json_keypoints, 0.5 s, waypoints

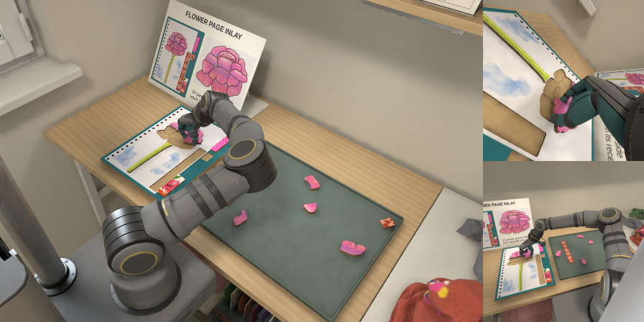R 459 274 28, 0 3 -100, 6 100 3, 18, tips 12 18 105, 13 60 105, 5 37 58. Base. Camera -141 -419 845, 55 44 -71, 64 -77 1
{"arm": {"points": [458.6, 271.0, 148.1, 457.9, 255.4, 27.7, 460.3, 293.1, 28.7], "thumb": [11.9, 18.3, 104.7], "index": [12.6, 60.4, 105.4], "middle": [5.5, 37.0, 58.5]}, "base": [0.0, 0.0, 0.000]}

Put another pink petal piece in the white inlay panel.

{"arm": {"points": [458.4, 270.9, 147.7, 457.5, 252.1, 27.1, 460.3, 296.0, 28.3], "thumb": [12.6, 13.6, 104.6], "index": [12.5, 63.3, 105.4], "middle": [5.4, 37.0, 58.4]}, "base": [0.2, -0.1, 0.000]}
